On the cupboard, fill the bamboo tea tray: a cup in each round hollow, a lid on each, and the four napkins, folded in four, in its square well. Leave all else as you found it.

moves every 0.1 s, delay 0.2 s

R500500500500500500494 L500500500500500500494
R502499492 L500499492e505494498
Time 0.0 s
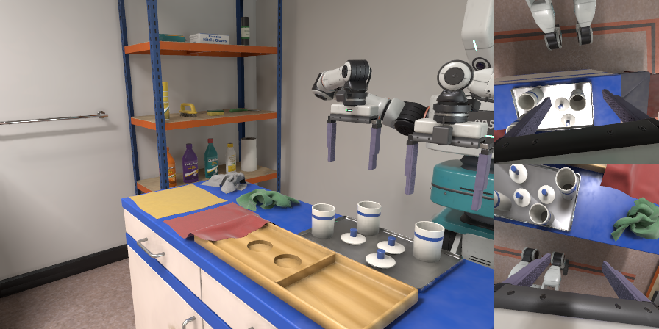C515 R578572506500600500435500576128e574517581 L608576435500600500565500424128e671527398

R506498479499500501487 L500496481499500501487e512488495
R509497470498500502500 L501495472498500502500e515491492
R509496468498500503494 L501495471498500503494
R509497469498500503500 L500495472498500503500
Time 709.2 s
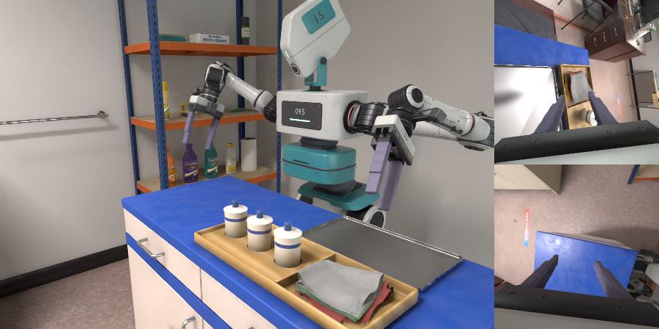C515 R455570578473594479574534558097e472503667 L568570422460572443443432455065e660547489

R504487505 L513482515500500500523
R504487505 L511483515
R503492502 L507490509
hold
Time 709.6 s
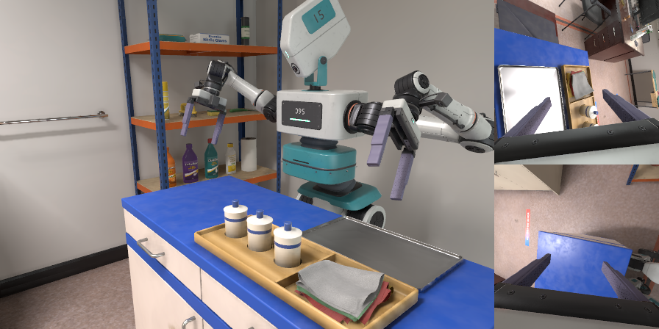C515 R457564580473594479574534558127e474502670 L574562429460571442443432455128e663549493

L500500499
hold
R500500501
hold
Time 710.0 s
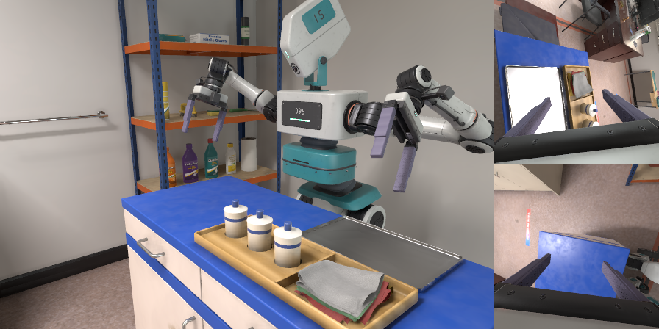C515 R458562580473594479574534558127e474502670 L576559431460571442443432455128e663550493

hold
hold
hold
hold
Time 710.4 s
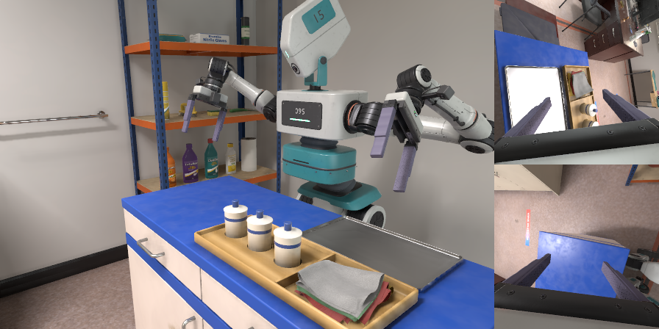C515 R458562581473594479574534558127e474502670 L576559431460571442443432455128e663550493

hold
hold
hold
hold
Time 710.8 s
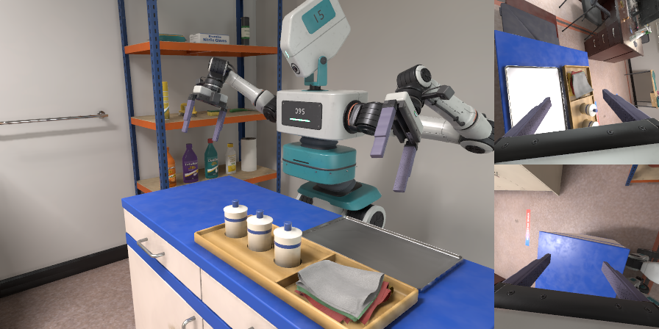C515 R458562581473594479574534558127e474502670 L576559431460571442443432455128e663550493

done
